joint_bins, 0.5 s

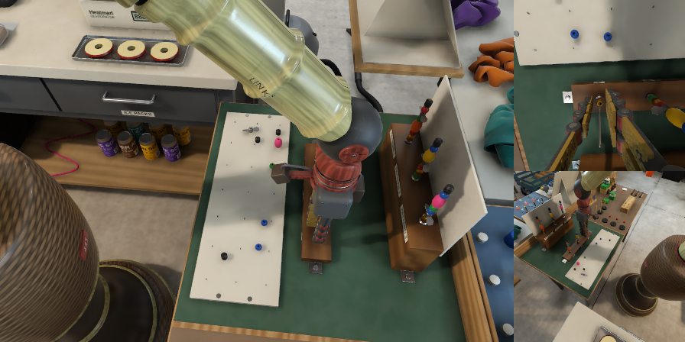R joints 7 31 29 77 0 43 8, 674 -82 40, 0 0 -100, 26 97 0, 22. Torso joints 257. Camera 514 -365 665, 9 57 -82, 99 -16 -1

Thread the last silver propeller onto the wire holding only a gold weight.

126 107 133 148 128 124 130 43 128
